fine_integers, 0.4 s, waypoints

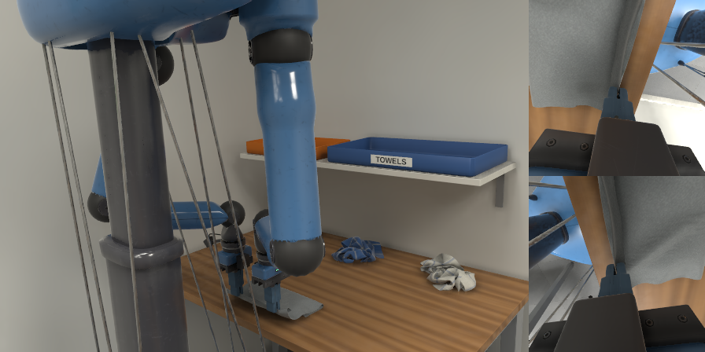R 225 -17 45, 1 0 -100, 100 0 1, 2. L 230 129 43, 0 0 -100, -100 0 0, 2. Camera -565 -805 623, 69 69 -20, 70 -71 -5
22542,-1726,4473,22223,22156,62,239,23027,12865,4337,-22247,22147,-6,225

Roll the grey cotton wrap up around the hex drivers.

23045,-1717,2702,22220,22156,49,522,23606,12926,2575,-22249,22150,-2,446
